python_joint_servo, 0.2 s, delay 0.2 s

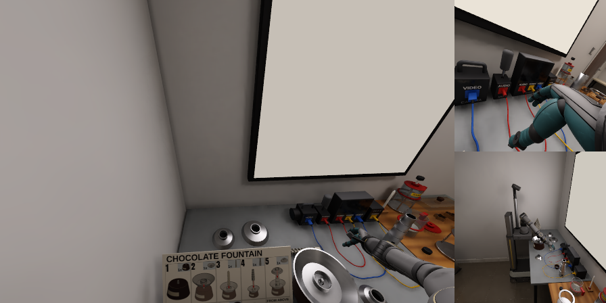R joints 94 44 41 103 70 5 -80, 406 -403 131, 40 17 -90, 59 -80 11, 67, tips 12 -1 105, 18 78 106, 4 79 106. Torso joints 583. Base. Camera 30 152 784, 88 -5 -47, -6 -100 0
arm.servo_j([1.639, 0.771, 0.711, 1.802, 1.223, 0.095, -1.392])
arm.gripper.move(0.067)
arm.move_thumb(0.012, -0.001, 0.105)
arm.move_index(0.018, 0.078, 0.106)
arm.move_middle(0.004, 0.079, 0.106)
torso.move(0.583)
base.move(0.000, 0.000, 0.000)

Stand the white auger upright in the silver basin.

arm.servo_j([1.133, 0.861, 0.324, 1.556, 1.724, -0.434, -0.932])
arm.gripper.move(0.066)
